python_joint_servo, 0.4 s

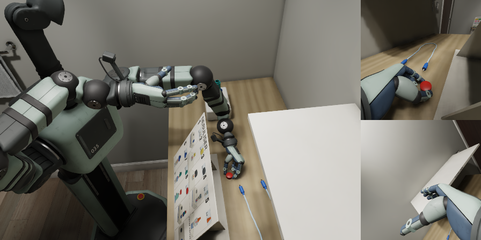R joints 145 22 94 120 64 27 85, 427 85 1379, 39 92 -2, 91 -39 -11, 81, tips 13 -10 103, 18 89 104, 3 90 105, -11 90 102. L joints 95 27 -14 81 -65 5 -11, 501 233 811, -8 -71 -70, -99 11 0, 13, tips 13 -20 105, 13 -56 106, 5 -36 62, -8 -34 55. Torso joints 746. Base. Camera 717 -341 1755, -42 57 -70, 87 48 -12
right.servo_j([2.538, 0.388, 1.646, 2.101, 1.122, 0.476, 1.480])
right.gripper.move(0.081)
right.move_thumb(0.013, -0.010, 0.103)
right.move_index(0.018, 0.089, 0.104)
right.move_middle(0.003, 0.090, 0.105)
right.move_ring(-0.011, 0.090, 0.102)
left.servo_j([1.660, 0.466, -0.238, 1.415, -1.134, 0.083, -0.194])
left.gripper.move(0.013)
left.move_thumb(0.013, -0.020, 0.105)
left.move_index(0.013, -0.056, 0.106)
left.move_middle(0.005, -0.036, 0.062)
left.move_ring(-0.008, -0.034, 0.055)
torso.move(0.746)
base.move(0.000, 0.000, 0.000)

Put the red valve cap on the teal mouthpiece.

right.servo_j([2.541, 0.387, 1.647, 2.101, 1.124, 0.475, 1.482])
left.servo_j([1.946, 0.508, -0.408, 1.629, -1.128, 0.037, -0.165])
left.gripper.move(0.000)
left.move_thumb(0.013, -0.031, 0.102)
left.move_index(0.014, -0.045, 0.103)
left.move_middle(0.005, -0.036, 0.057)
left.move_ring(-0.008, -0.034, 0.052)
